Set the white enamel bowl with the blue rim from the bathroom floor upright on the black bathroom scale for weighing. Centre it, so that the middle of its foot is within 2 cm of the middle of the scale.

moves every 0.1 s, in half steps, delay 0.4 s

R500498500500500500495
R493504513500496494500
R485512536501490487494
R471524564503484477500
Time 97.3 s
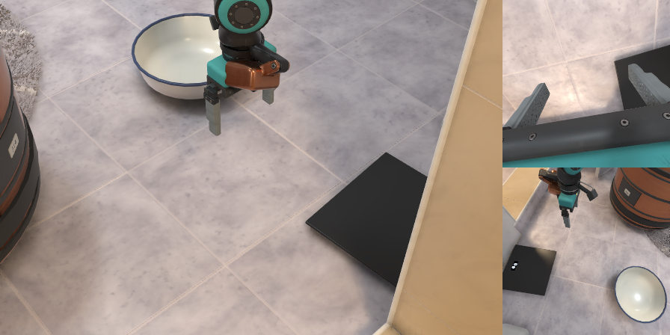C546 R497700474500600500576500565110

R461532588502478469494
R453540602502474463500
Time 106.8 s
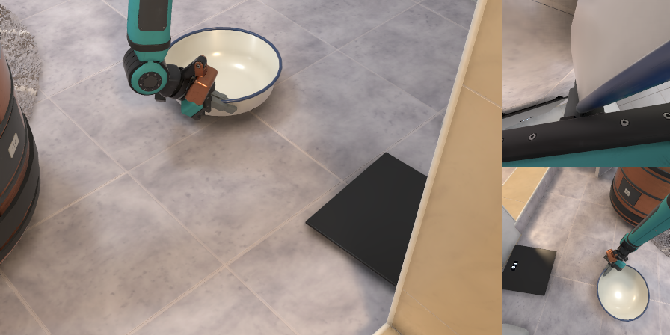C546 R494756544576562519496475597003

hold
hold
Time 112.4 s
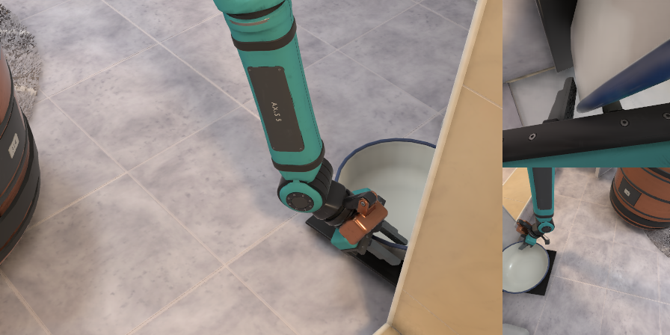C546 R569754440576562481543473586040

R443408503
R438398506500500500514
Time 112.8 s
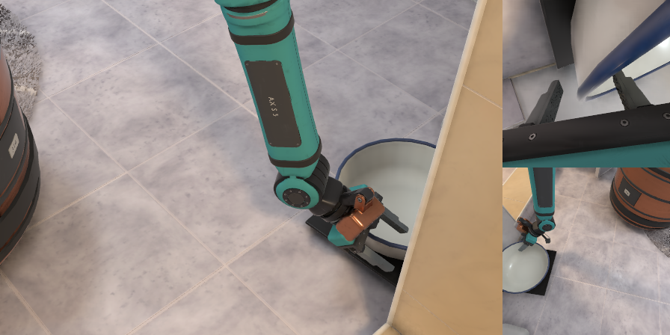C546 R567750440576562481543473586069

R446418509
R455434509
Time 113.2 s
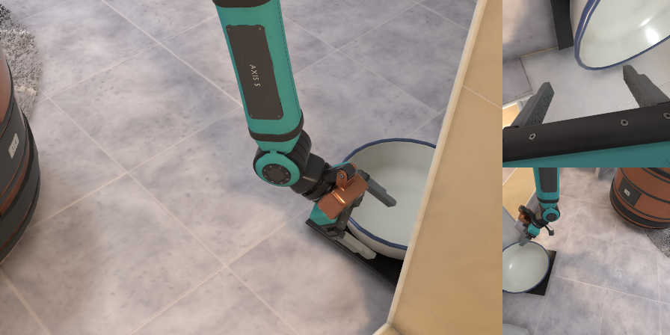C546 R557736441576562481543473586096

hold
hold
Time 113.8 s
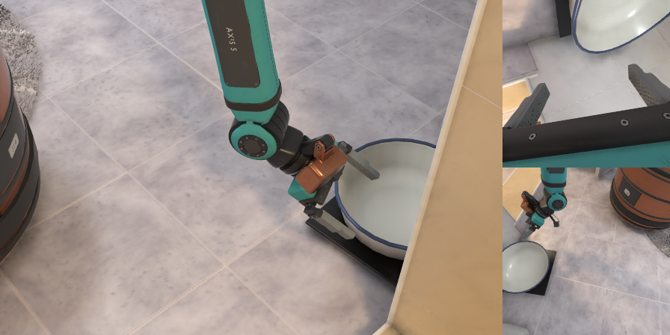C546 R549723442576562481543473586110

hold
hold
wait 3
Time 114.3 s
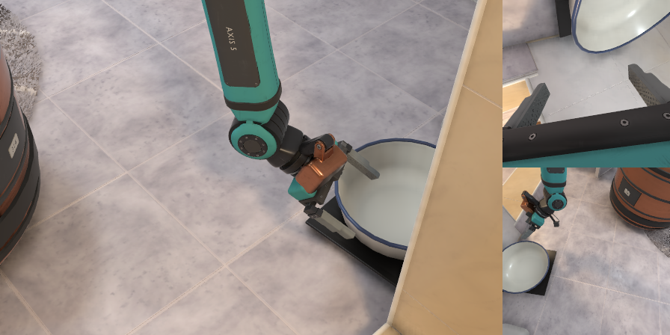C546 R549723442576562481543473586110

hold
hold
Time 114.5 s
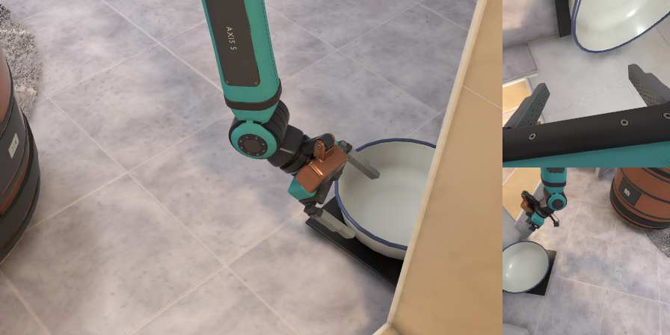C546 R549723442576562481543473586110

hold
hold
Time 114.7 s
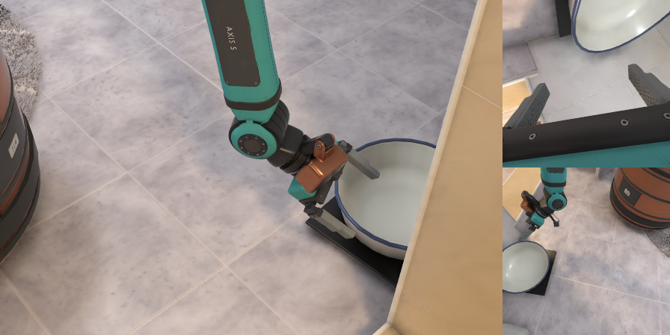C546 R549723442576562481543473586110

hold
hold
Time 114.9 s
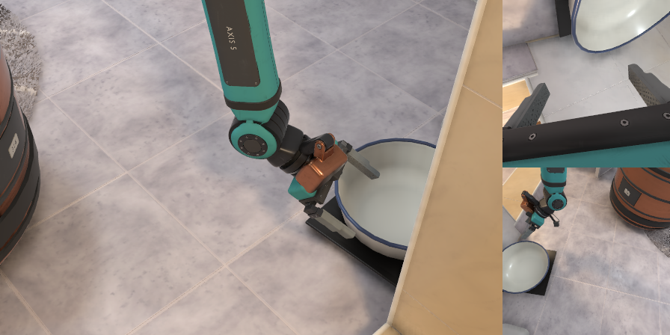C546 R549723442576562481543473586110

hold
hold
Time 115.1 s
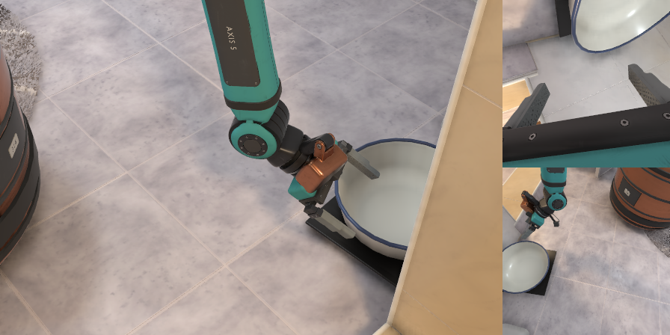C546 R549723442576562481543473586110

done
